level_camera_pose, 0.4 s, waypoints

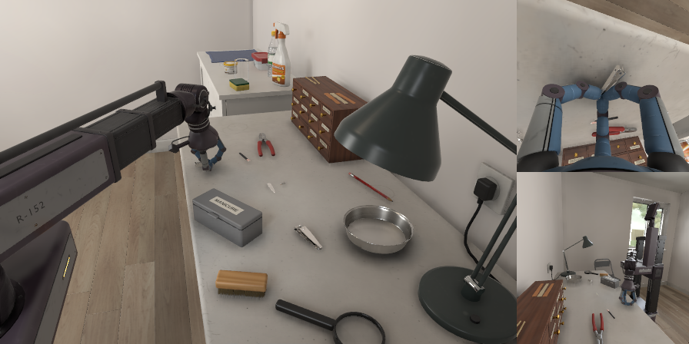R -150 530 1027, 11 95 29, 1 -29 96, 2, tips 0 -11 132, 7 4 132, -6 3 132. Camera 541, 0 48 88, 100 1 0
R463633507511595529501471596002t500500500i500500500m500500500

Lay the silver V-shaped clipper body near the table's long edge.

R462629507515590541499458591000t500505497i493496495m507496495
